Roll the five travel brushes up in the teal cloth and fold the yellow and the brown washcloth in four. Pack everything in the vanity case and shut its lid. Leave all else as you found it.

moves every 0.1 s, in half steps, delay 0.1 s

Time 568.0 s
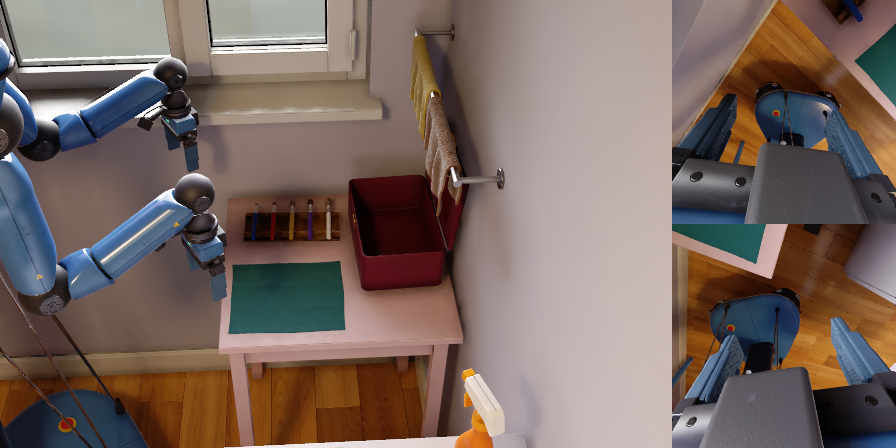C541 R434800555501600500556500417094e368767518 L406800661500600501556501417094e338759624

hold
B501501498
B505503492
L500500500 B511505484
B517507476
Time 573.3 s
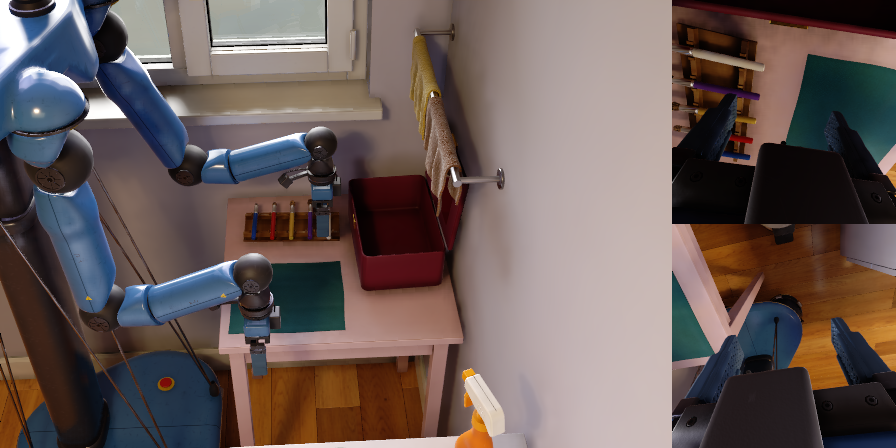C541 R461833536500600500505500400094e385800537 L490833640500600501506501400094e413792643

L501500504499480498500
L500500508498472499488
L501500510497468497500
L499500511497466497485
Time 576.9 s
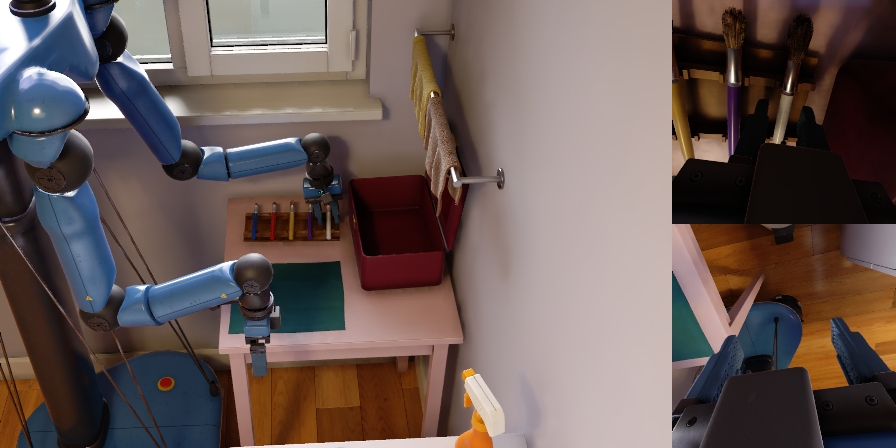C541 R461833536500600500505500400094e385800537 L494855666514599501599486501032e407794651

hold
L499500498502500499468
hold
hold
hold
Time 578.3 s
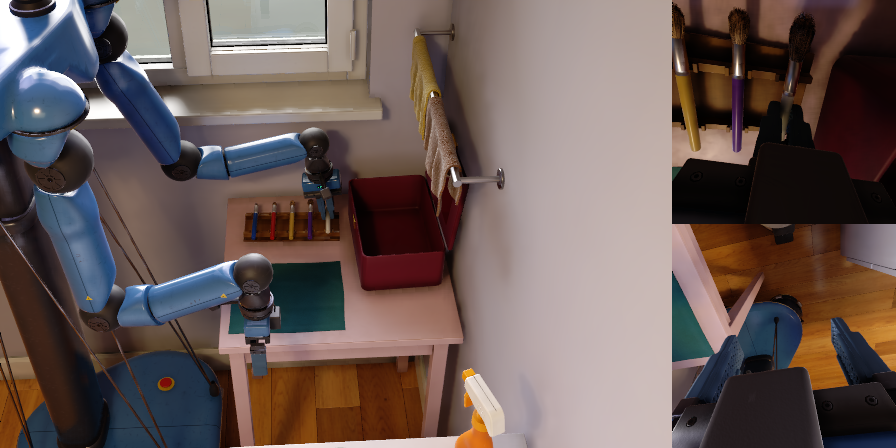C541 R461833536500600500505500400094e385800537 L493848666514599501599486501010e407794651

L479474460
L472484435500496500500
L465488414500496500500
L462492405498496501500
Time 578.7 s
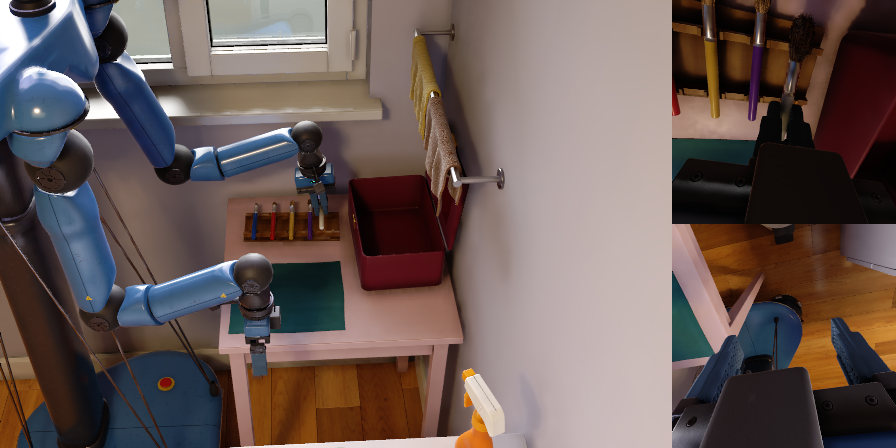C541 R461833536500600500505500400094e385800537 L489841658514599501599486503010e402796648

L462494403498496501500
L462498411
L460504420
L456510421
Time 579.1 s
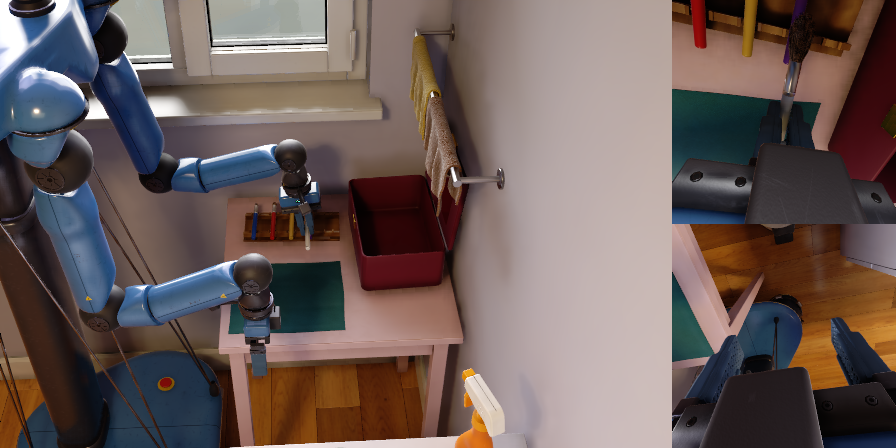C541 R461833535500600500505500400094e385800537 L480840637514599501599486505010e394798643

L454514421
L455518423
L455522425
L458528428
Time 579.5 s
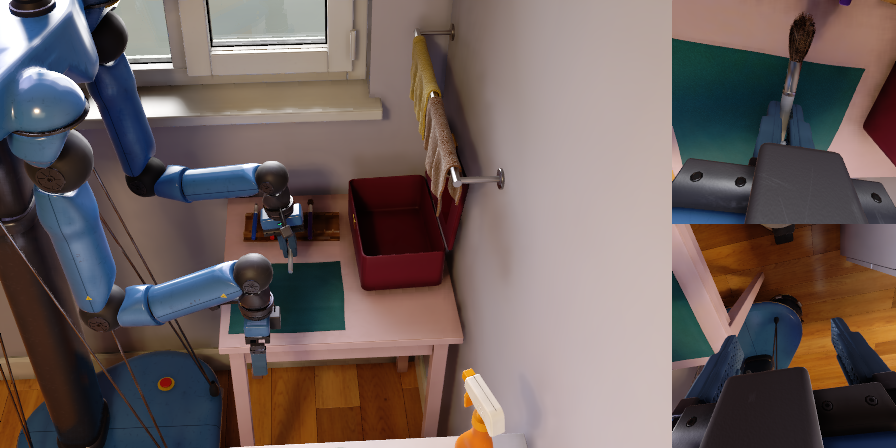C541 R461833536500600500505500400094e385800537 L470843620514599501599486505010e387799642

L465532433
L474538443
L481542453
L489538468
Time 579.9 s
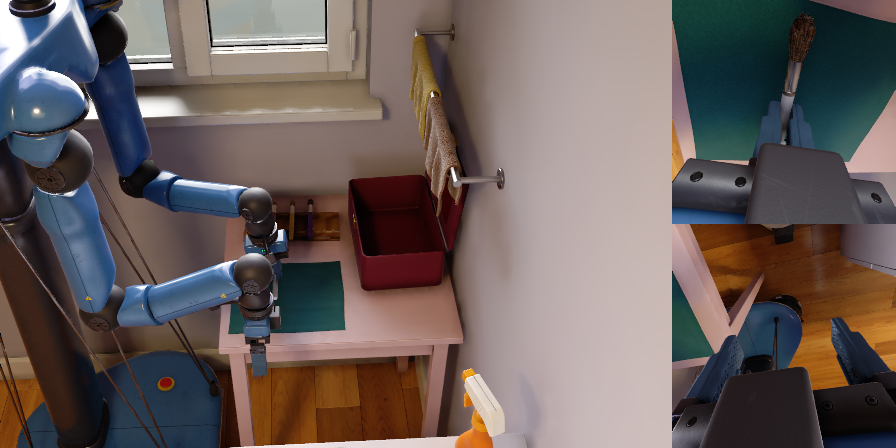C541 R461833536500600500505500400094e385800537 L462850605514599501599486505010e383799641

L497526482
L500514492
hold
hold
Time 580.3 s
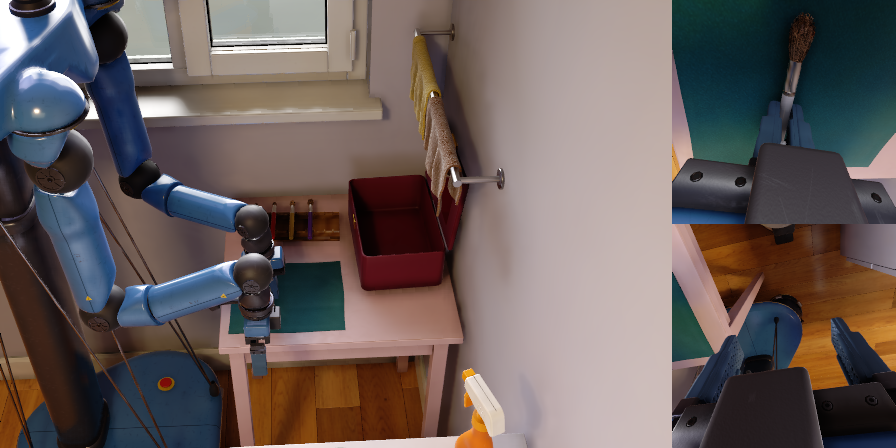C541 R461833536500600500505500400094e385800537 L461856600514599500599486505010e384799640

hold
L498500501
L498504501
L500506500
L500506500501498502500
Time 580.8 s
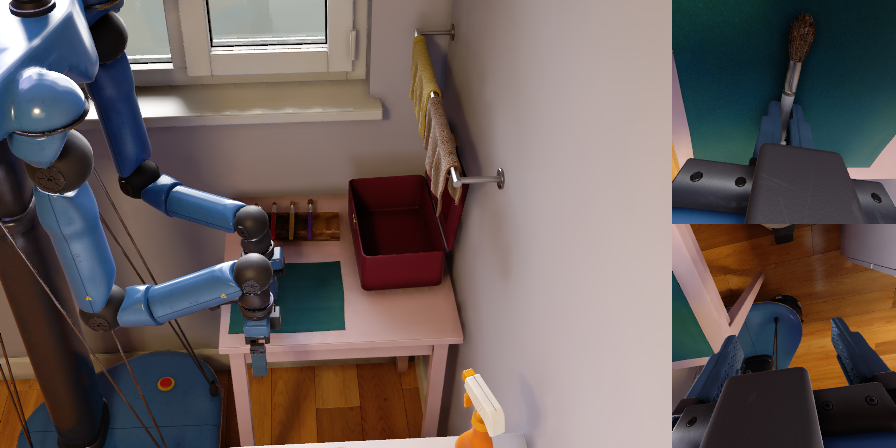C541 R461833536500600500505500400094e385800537 L461857600514599500599486505010e383799641

L500506500
L500506500
L500506500
L500506500
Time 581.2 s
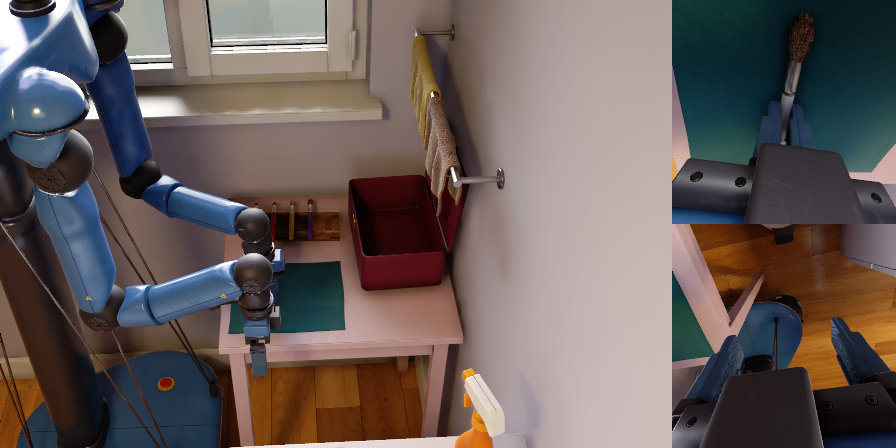C541 R461833536500600500505500400094e385800537 L461858600514599501599486506010e384799640

L498506501
L498506501
L498508501
L500500500
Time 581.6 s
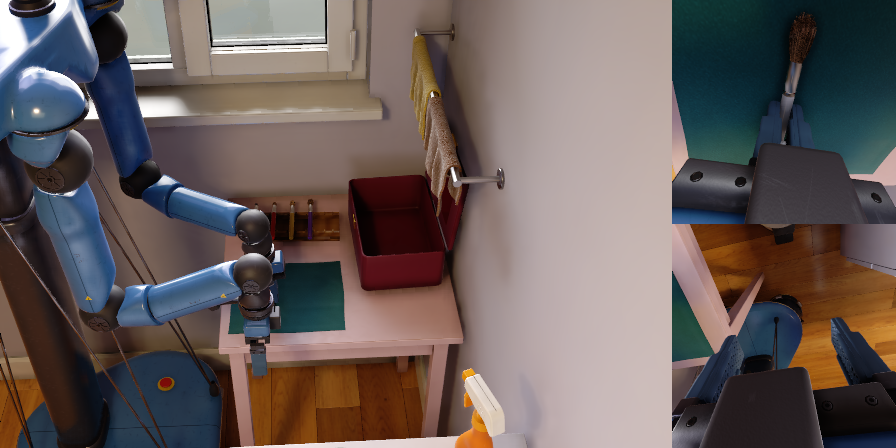C541 R461833536501600500505500400094e385800537 L461859600514599501599486506010e384799640

hold
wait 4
L498500501500500500510
L498500501500500500507
hold
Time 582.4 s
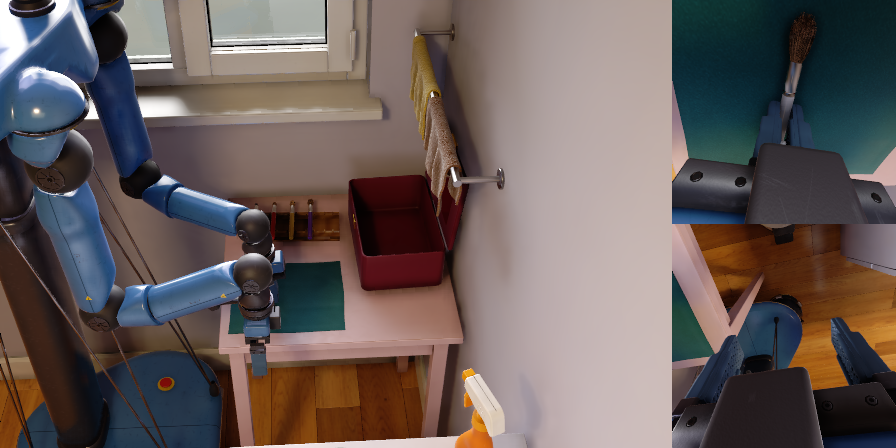C541 R461833536500600500505500400094e385800537 L461859600514599501599486506010e384799640

hold
hold
hold
hold
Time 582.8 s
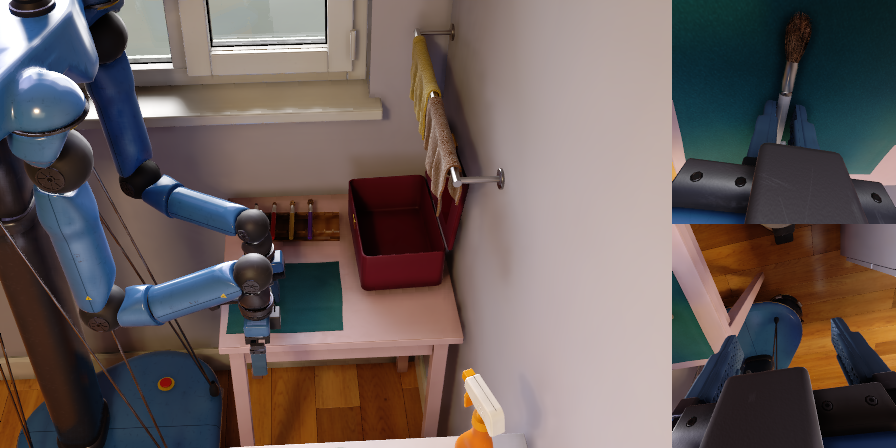C541 R461833536501600500505500400094e385800537 L461859600514599501599486506017e384799640

hold
L498486501
L499470502500500500503
L495458503
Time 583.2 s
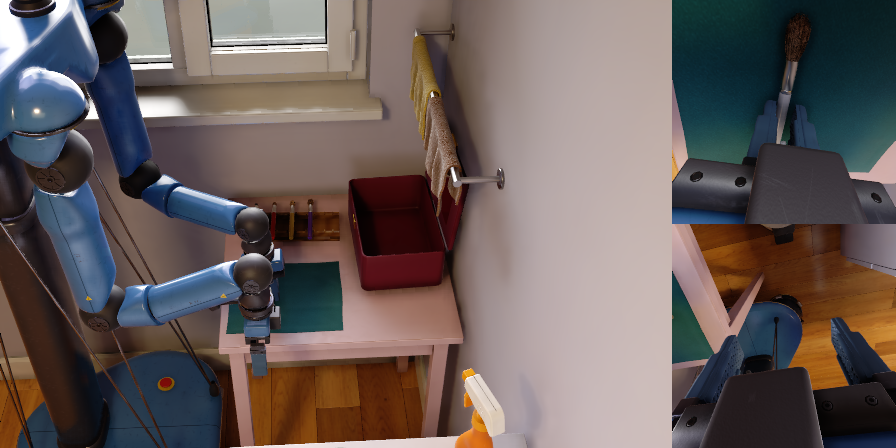C541 R461833536500600500505500400094e385800537 L461857601513599501599486506017e384799640

L490452511500502500506
L486456535
L483462560502504499510
L481472584
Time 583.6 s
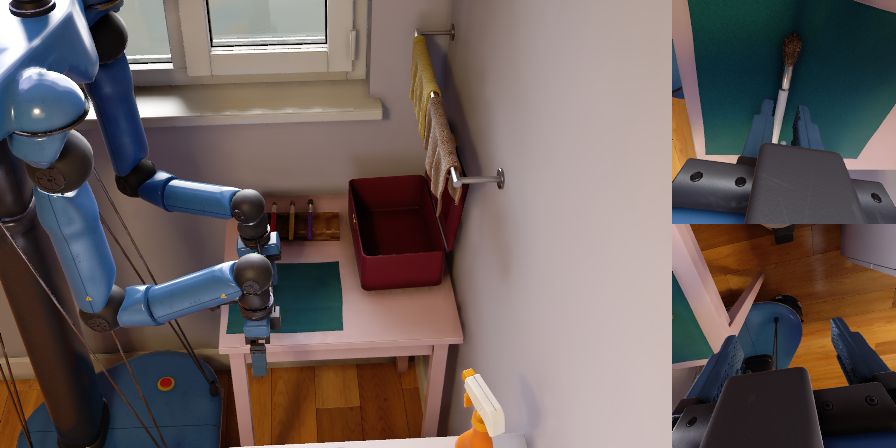C541 R461833535500600500505500400094e385800537 L458847606514599501599486505028e381800642

L478478597500504500500
L477484601500504500500
L479490599502502499503
L476498597502502499500
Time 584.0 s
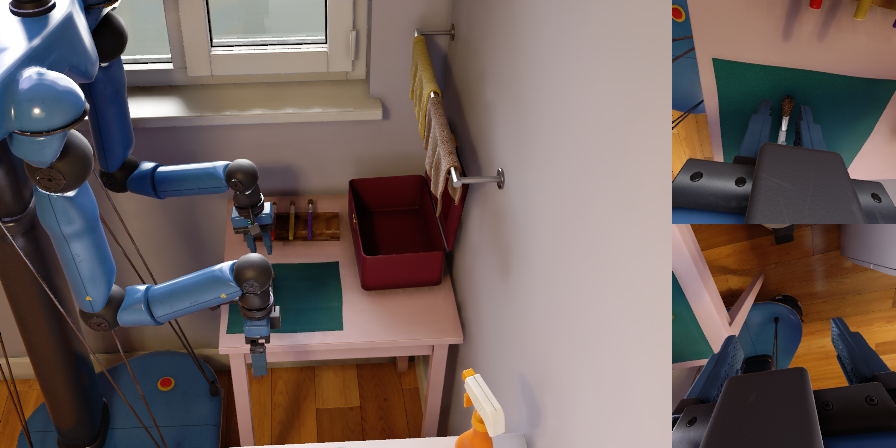C541 R461833536500600500505500400094e385800537 L454843627514599500599486502031e371800646

L476502597
L475504600
L474508598
L476512587
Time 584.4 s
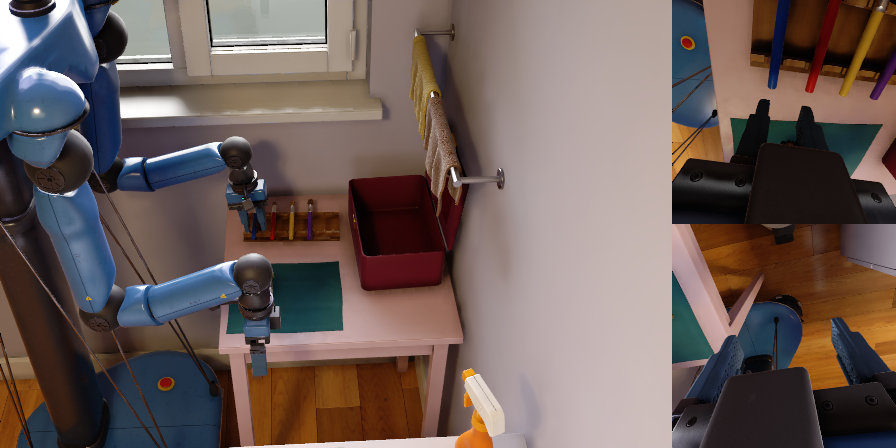C541 R461833536500600500505500400094e385800537 L448843649514599500599486501030e362799645

L482516573
L491530550
L499544529
L504544514
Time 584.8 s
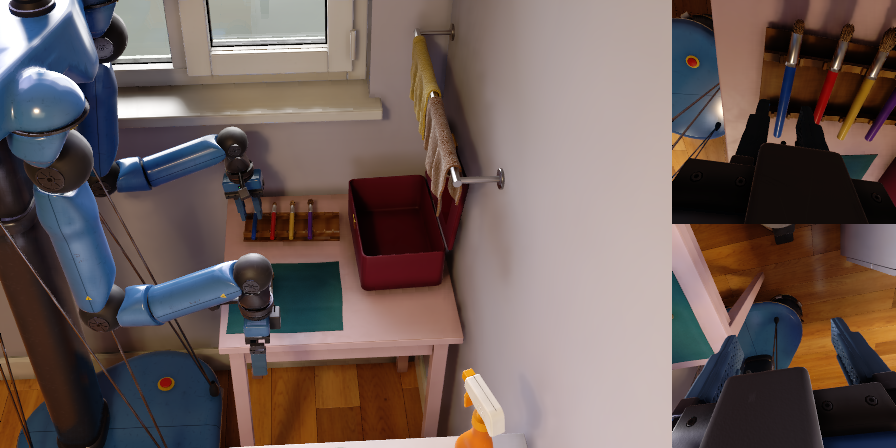C541 R461833536501600500505500400094e385800537 L445848662514599500599486501030e360798641

L505536505
L502520501
L500506500
hold
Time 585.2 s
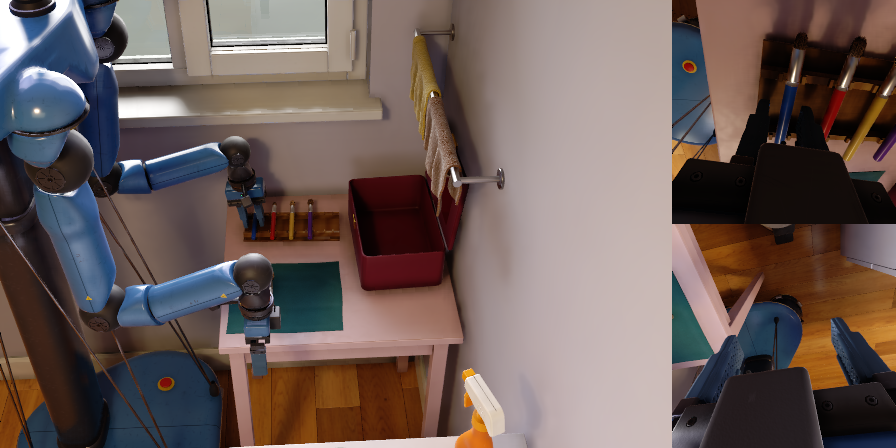C541 R461833536500600500505500400094e385800537 L445855663514599501599486501030e361798640

hold
L500500500500500500470
hold
hold
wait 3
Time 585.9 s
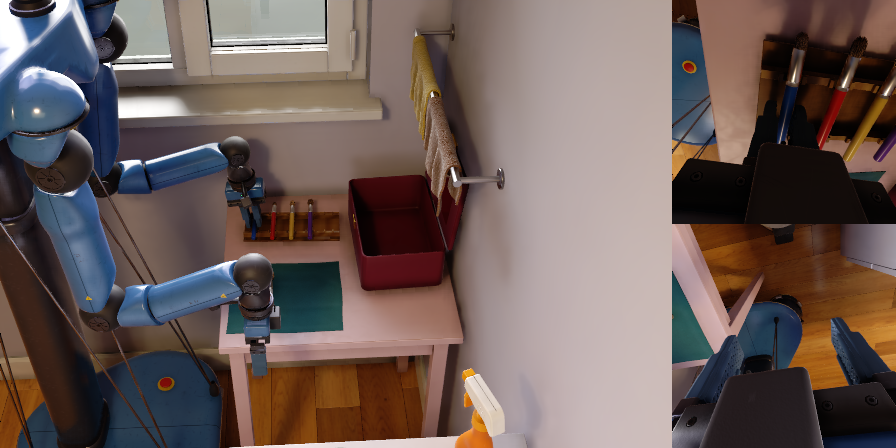C541 R461833536500600500505500400094e385800537 L445855663514599501599486501012e361798640

hold
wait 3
L500484500
L498466499
L496454493
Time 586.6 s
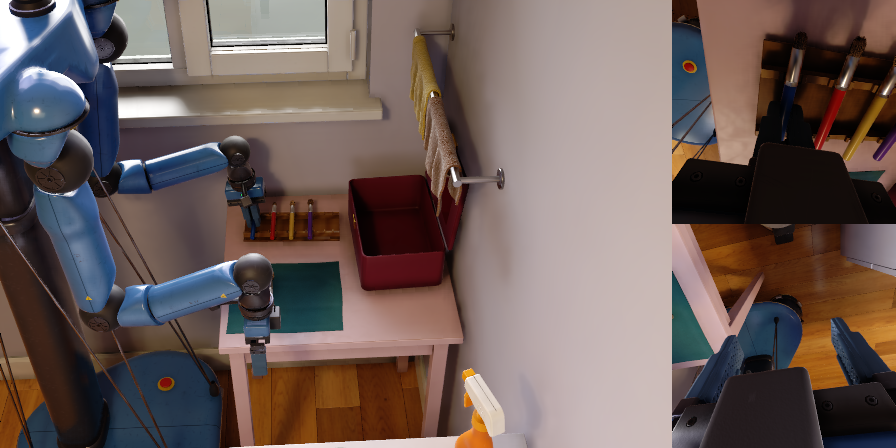C541 R461833536500600500505500400094e385800537 L446854663514599501599486501010e361798640

L498448484499498498500
L503460466
L508478446500496500500
L515486426500496500500
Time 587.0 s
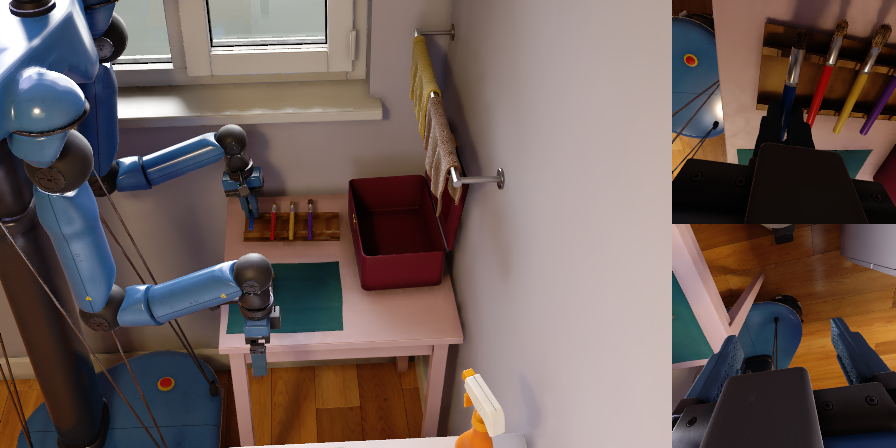C541 R461833536500600500505500400094e385800537 L445844659515599501599485502010e360798641

L519488410499496498500
L520492404
L519496402498498499500
L520500406
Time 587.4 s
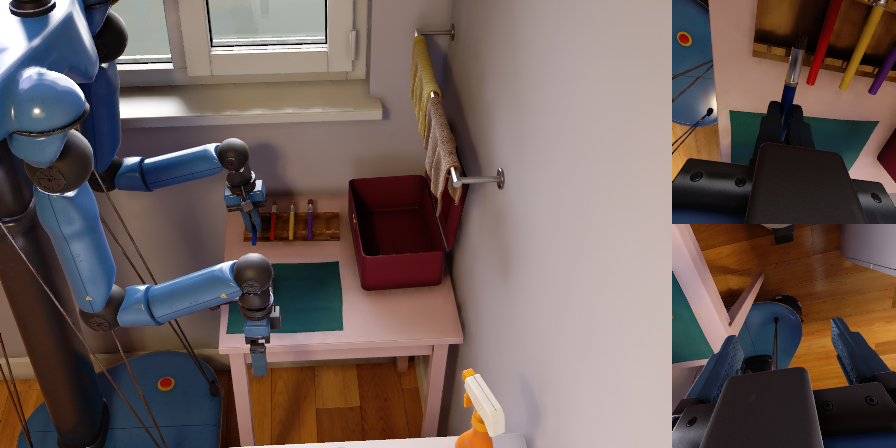C541 R461833536500600500505500400094e385800537 L449841641515599502599484505010e362799646

L518506410498498501500
L518514410
L517520409
L516528413
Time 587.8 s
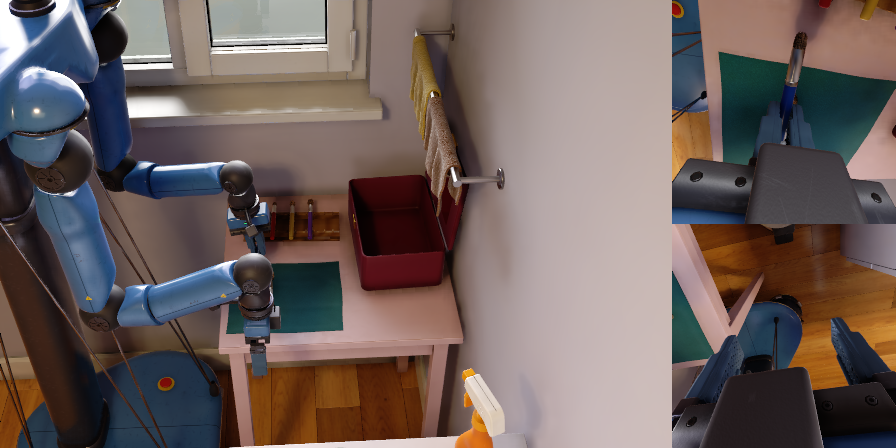C541 R461833536500600500505500400094e385800537 L453843621516599502599484506010e370800647

L515534424
L511540439
L507542455
L503538474
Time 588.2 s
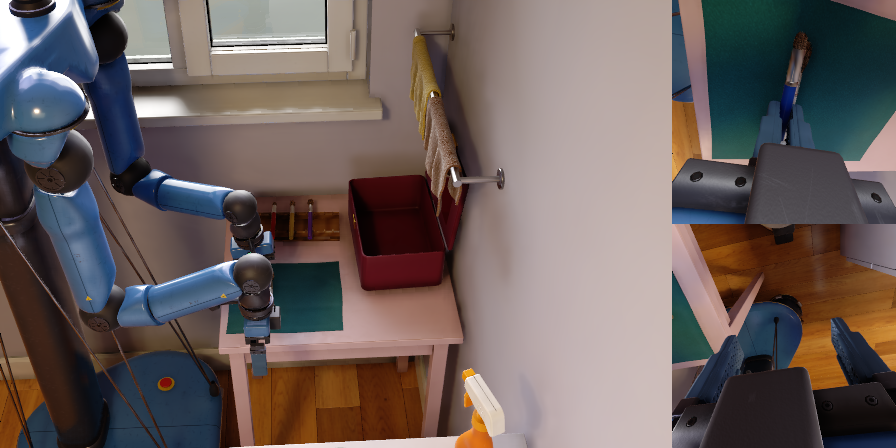C541 R461833535500600500505500400094e385800537 L456850604516599502599484506010e378800643

L501532489
L499518496
hold
hold
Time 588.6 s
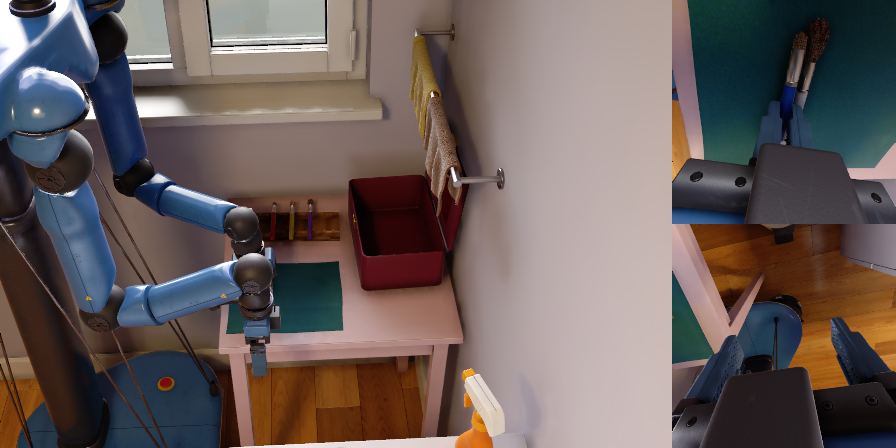C541 R461833536500600500505500400094e385800537 L456857600516599501599484506010e380800642

hold
L500500500500500500510
L500500500500500500505
hold
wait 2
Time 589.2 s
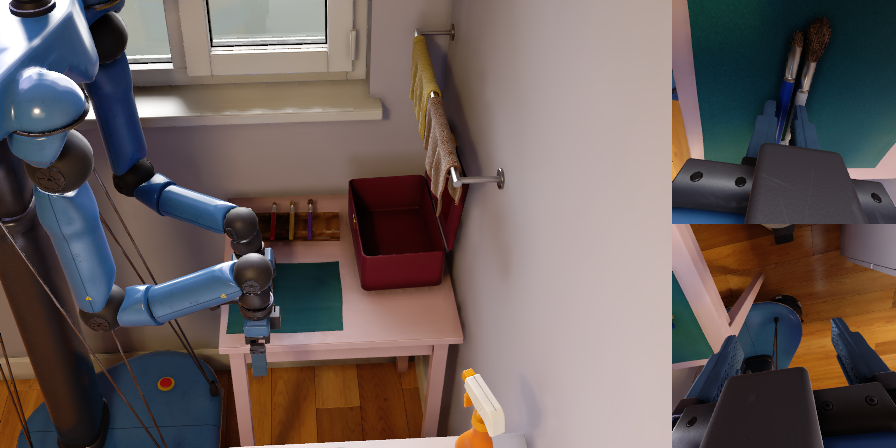C541 R461833536500600500505500400094e385800537 L456857600516599501599484506017e380800642

hold
hold
hold
L500486500
L498470501500500500504
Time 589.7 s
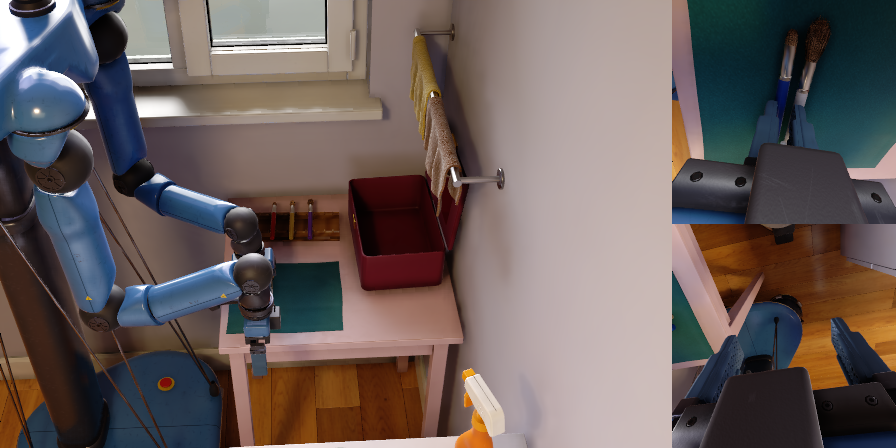C541 R461833536500600500505500400094e385800537 L456857600516599501599484506015e380800642

L499462504
L502458514501502502507
L511462532
L522468552500504500510
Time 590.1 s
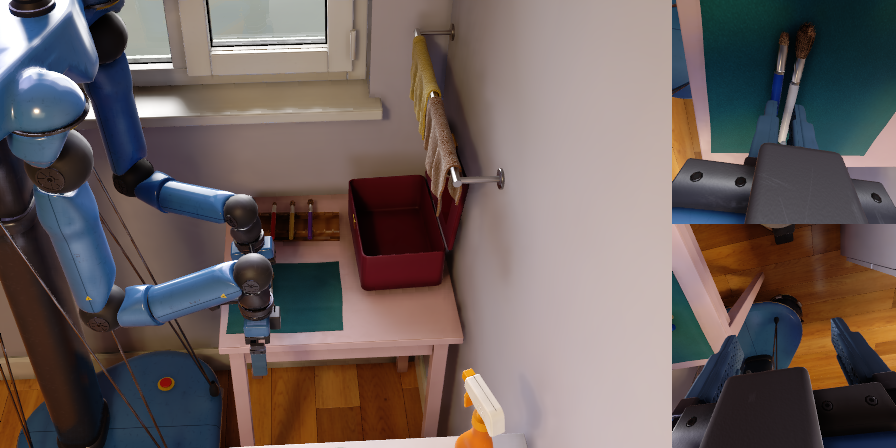C541 R461833536500600500505500400094e385800537 L457848602515599501599485505019e380800643

L530474573
L535478586501502502503
L537482592501504502500
L537486594
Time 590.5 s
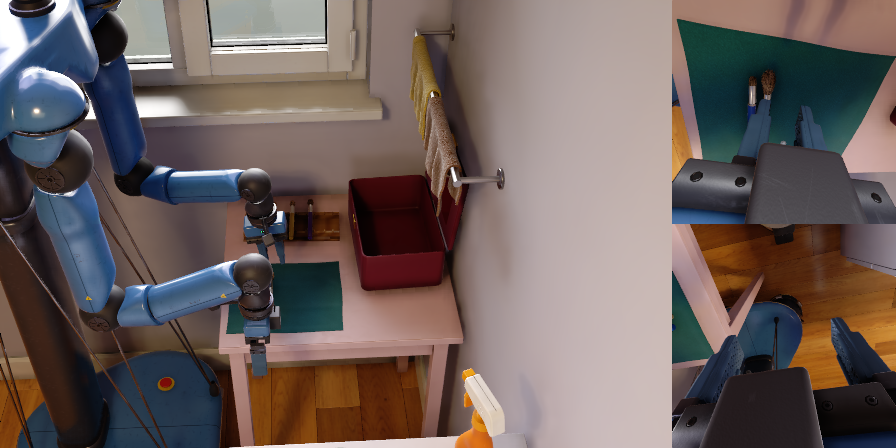C541 R461833536501600500505500400094e385800537 L463843619514599500599486503028e380800643

L534492590502502499500
L533498584
L533502586
L534504590502500499503
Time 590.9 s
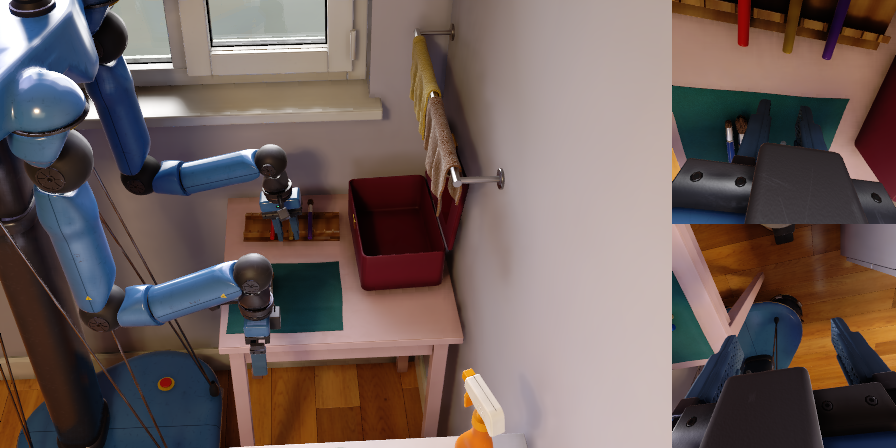C541 R461833536501600500505500400094e385800537 L471841638514599500599486501028e384799644

L532508591
L531512587
L528514575
L524518560
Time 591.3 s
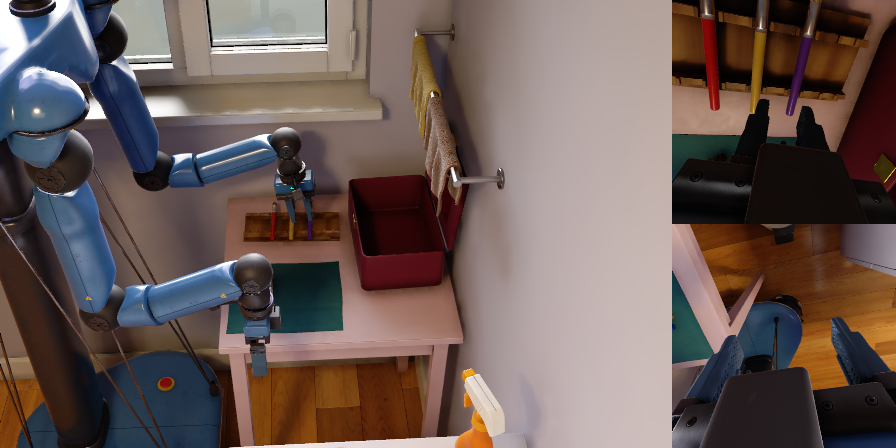C541 R461833536500600500505500400094e385800537 L478843658514599500599486501031e391798647

L517532539
L510544522
L506542509
L503532503
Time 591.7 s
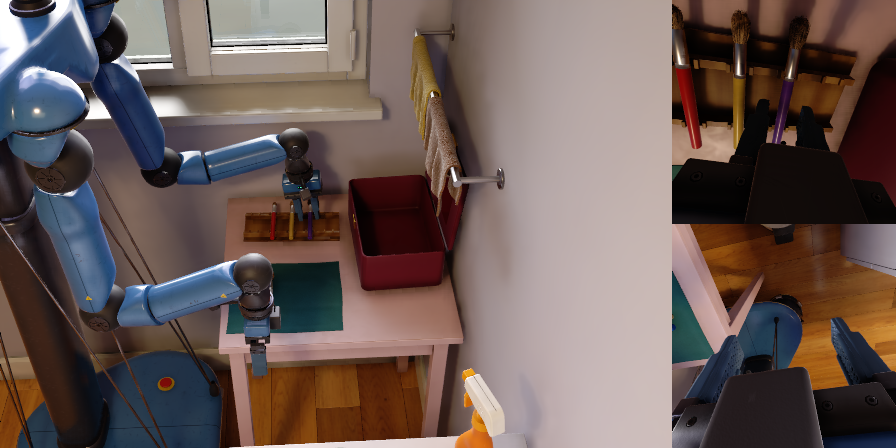C541 R461833536500600500505500400094e385800537 L481851665514599501599486501031e395798649

L502518501
L500506500
hold
hold
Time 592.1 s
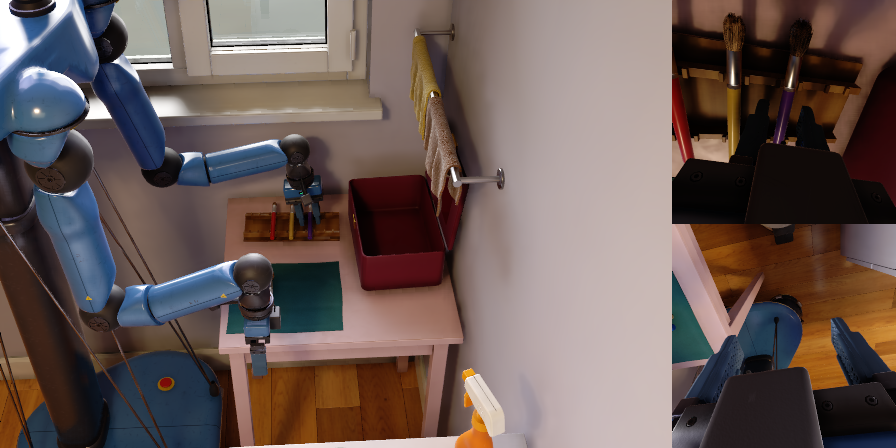C541 R461833536500600500505500400094e385800537 L482855666514599501599486501031e395798649

L500498500500500500469
hold
hold
hold
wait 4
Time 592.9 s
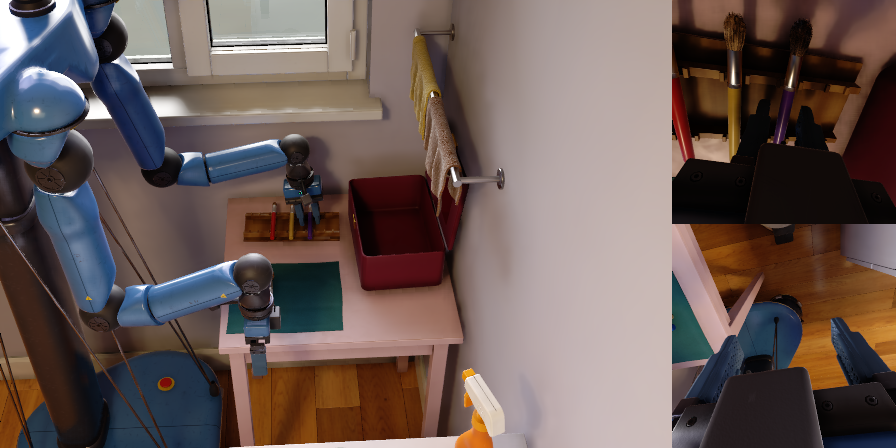C541 R461833536500600500505500400094e385800537 L482855666514599501599486501022e395798649

hold
hold
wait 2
L499484498
L497468497
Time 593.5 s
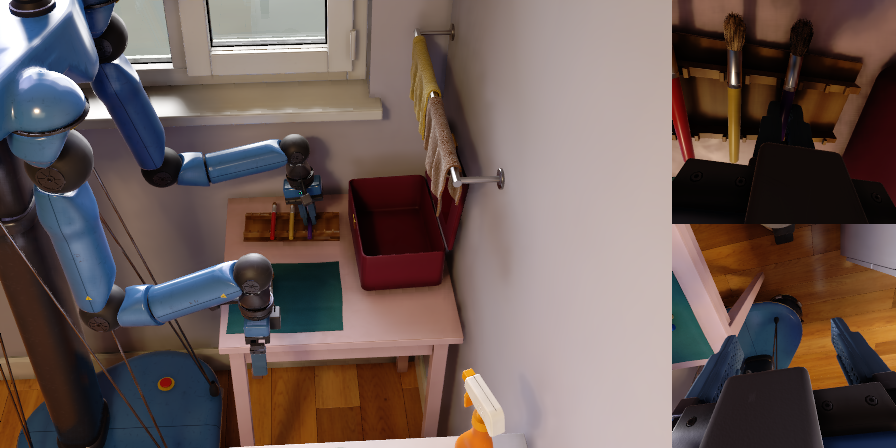C541 R461833536500600500505500400094e385800537 L482855666514599501599486501010e395798649

L496456493
L494450485499500502500
L489460466499498504500
L485476442500496506500
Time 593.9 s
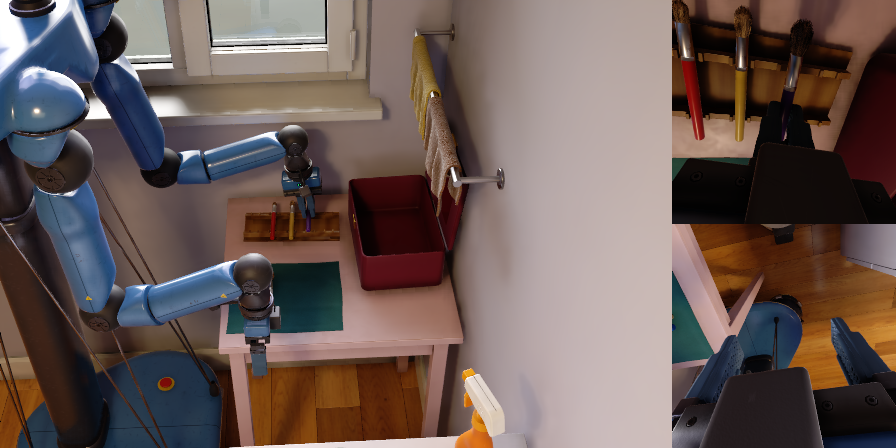C541 R461833536500600500505500400094e385800537 L481846664514599501599486501010e395798649

L481488422500496506500
L478490409499496504500
L476492401497498505500
L476496401498498507500
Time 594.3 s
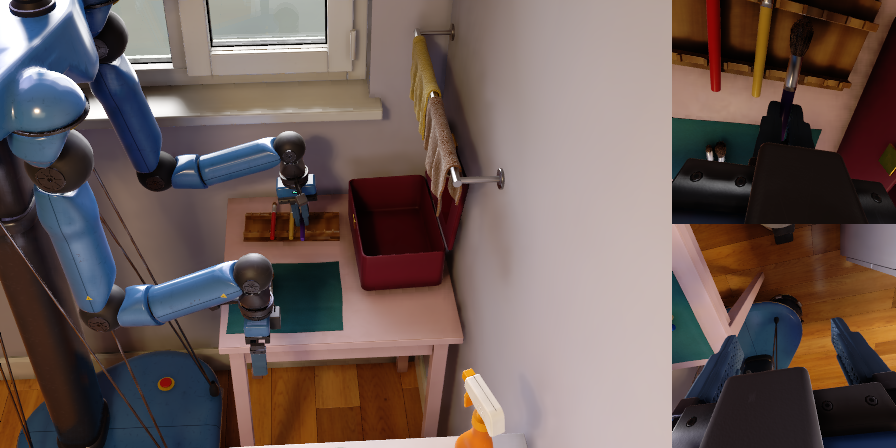C541 R461833536500600500505500400094e385800537 L477842648510599501599490505010e393798645

L477500405498498507500
L476506409500498506500
L474512410499498504500
L471518408497500505500
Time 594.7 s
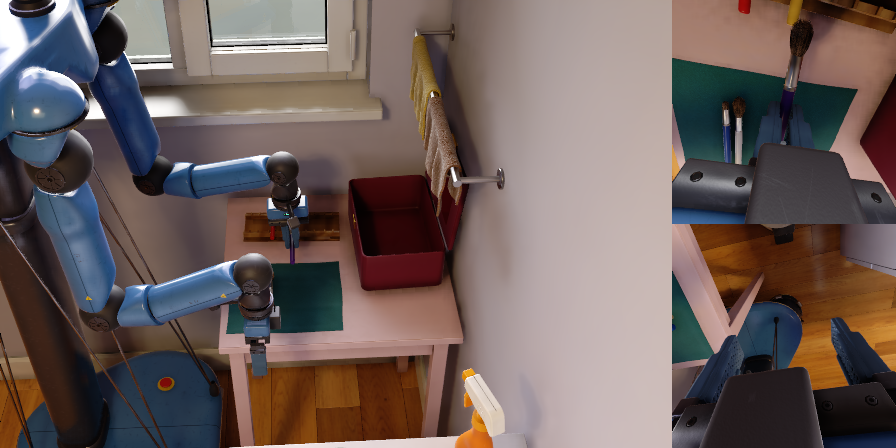C541 R461833536500600500505500400094e385800537 L471842627505600501600495506010e391798642

L475526414498500507500
L479532423
L485536438499500504500
L492540455
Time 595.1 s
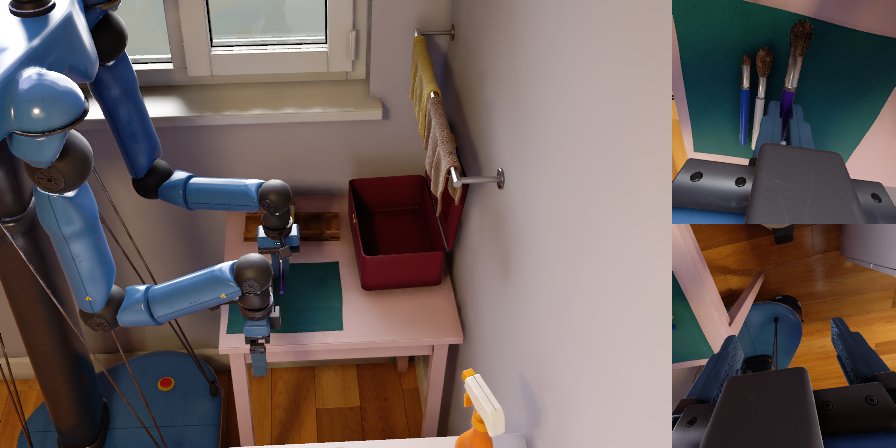C541 R461833536500600500505500400094e385800537 L466847608502600501600498507010e392798638

L499538473499500502500
L501530487
L501516496
hold
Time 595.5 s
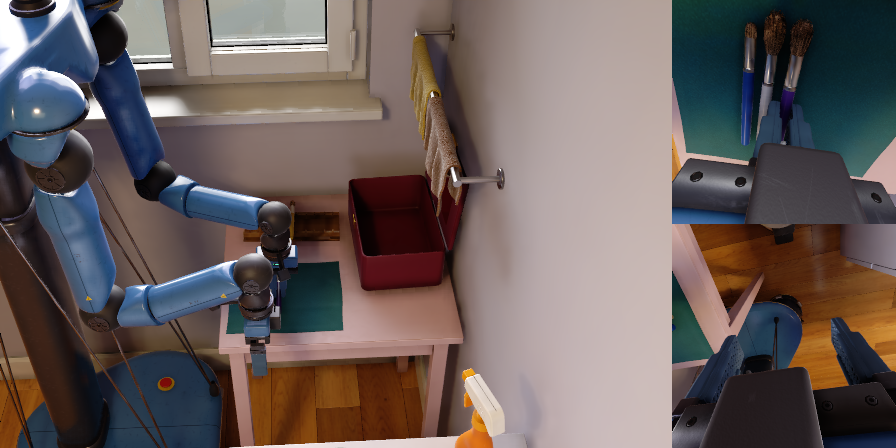C541 R461833536500600500505500400094e385800537 L465856601500600500600500507010e394798636

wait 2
L501500502500500500510
L500500500500500500506
hold
L500498500
